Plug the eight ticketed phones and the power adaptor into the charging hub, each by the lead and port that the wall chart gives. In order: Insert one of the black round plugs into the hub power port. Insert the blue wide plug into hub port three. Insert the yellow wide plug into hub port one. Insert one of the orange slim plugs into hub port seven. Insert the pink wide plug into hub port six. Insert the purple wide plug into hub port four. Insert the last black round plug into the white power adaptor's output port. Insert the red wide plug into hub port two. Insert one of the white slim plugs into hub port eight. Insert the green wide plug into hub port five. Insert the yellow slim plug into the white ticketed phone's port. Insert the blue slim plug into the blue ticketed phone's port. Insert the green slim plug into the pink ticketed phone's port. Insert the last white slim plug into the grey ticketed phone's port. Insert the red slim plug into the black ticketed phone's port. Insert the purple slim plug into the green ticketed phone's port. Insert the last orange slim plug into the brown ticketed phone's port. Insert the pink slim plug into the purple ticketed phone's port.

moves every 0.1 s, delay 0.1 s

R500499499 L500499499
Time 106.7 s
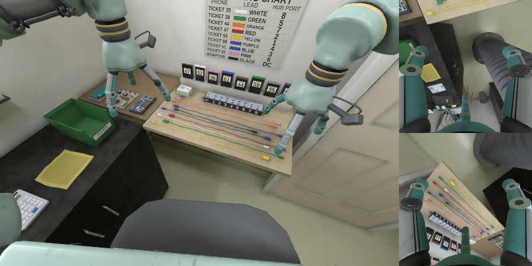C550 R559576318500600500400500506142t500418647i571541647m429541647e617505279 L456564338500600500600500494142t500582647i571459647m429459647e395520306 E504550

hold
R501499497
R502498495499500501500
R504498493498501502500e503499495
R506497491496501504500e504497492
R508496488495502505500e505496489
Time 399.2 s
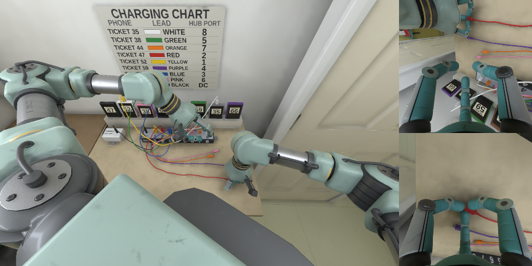C550 R533644310499600500401499517010t500488631i513506633m487506633e595576276 L505603335562579499431553451032t500524647i521488647m480488647e400552332 E533550

R502474521502497519500 L522498498
R503475526502496524500 L522497498
R503477528503496526500 L522497498e523498515
R503479528503496526500 L522497498
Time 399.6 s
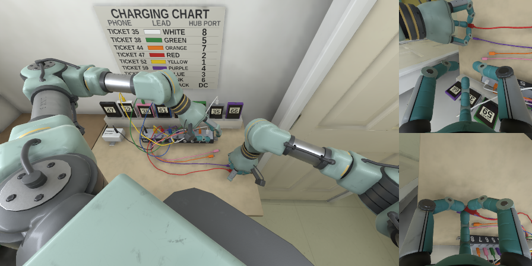C550 R533635317477597501404477513010t500489631i513506633m487506633e601578270 L512602335561579499431553451032t500524647i521488647m479488647e407553337 E533550

R503479528503496526500m506499497 L521498498
R503479528503496526500 L521497498
R502480528504496527500 L521498498
R502480528504496527500 L522497498
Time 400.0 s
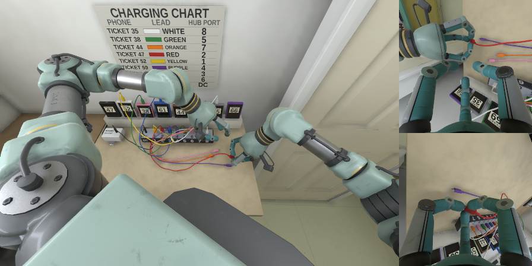C550 R533627328448585501415448508010t500489631i513506633m487506633e601584267 L520602335561579499431553451032t500524647i521488647m479488647e415552342 E533550

R502481527503496526500i494499496 L521498497
R502483522503497521500t500500501m506499496 L518497498
R500487517502497516500 L513498498
R500492509502499510500 L508498498
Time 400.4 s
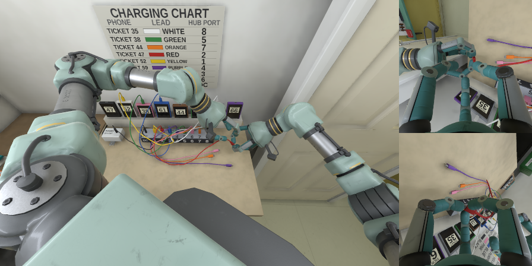C550 R533621337425566501434425502010t500488632i513506632m487506633e596587269 L527601335561579499431553451032t500524647i521488647m479488647e421552345 E533550

hold
hold
hold
hold
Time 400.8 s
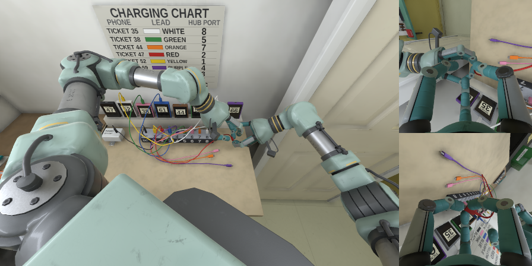C550 R533620339421561501439421501010t500488632i513506632m487506632e595588269 L528601335562579499431553451032t500524647i521488647m479488647e422552345 E533550

hold
Rt500500499
Ri494499497 Lt500498500i497502500m503502500
L500503501501500504500t500498499i496502498m504502498
